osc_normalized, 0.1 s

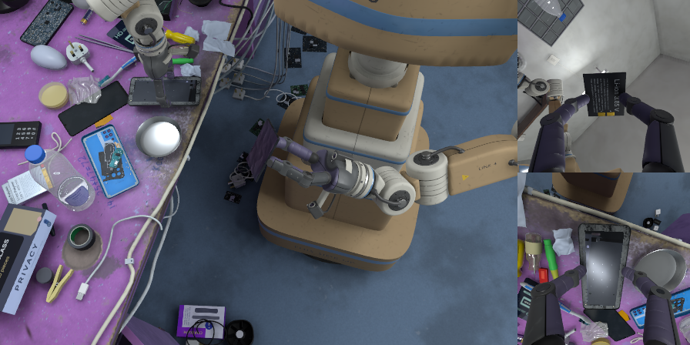R 175 -422 806, 1 2 -100, 97 25 1, 53, tips 0 -34 145, 0 35 147. L 369 -132 1041, 16 -85 51, 71 46 54, 44, tips 0 31 146, 0 -30 147. Camera 682 -30 1744, -36 -14 -92, -29 96 -4

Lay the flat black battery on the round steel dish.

[-0.001, 0.000, -0.048, 0.000, 0.000, 0.000, 0.40, 0.000, 0.000, 0.000, 0.000, 0.000, 0.000, 0.002, 0.000, -0.001, 0.000, 0.000, 0.000, 0.54, 0.000, 0.000, 0.000, 0.000, 0.000, 0.000]
